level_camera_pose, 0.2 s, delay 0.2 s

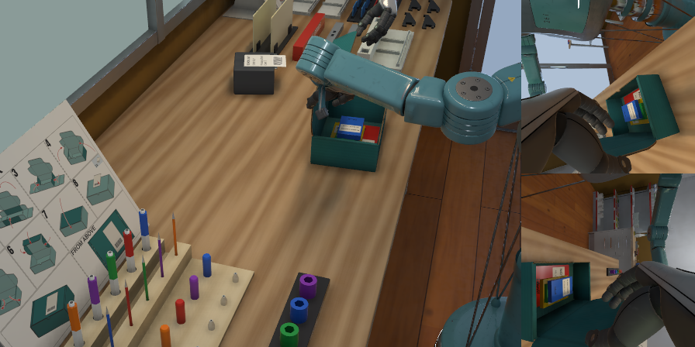R 256 655 1606, -60 77 -21, 26 -6 -96, 45, tips 15 17 124, 21 77 125, 4 77 125. L 139 685 1316, -35 74 57, -88 -6 -47, 45, tips 15 -17 125, 21 -77 125, 4 -77 125. Base. Camera 879, 0 55 84, 100 -1 0
R564664652440577479526494404045t500500500i500500500m500500500 L535671579465574557412494453045t500500500i500500500m500500500 B500500500

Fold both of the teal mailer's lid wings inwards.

R558670662441575469551503414046t499500500 Li500500499m500500499
